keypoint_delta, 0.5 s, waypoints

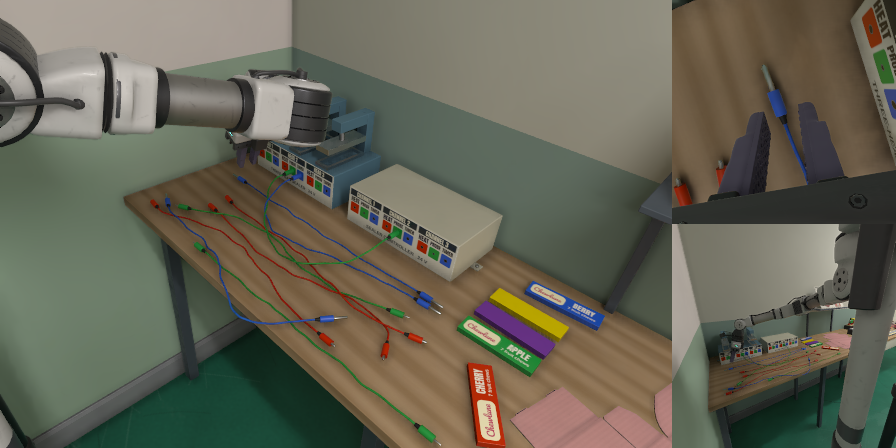R -182 564 1044, -22 93 28, 79 0 61, 23. Base. Camera 631, 4 58 82, 100 -6 0

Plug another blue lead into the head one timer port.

R494505507495499488488499496 B500500500
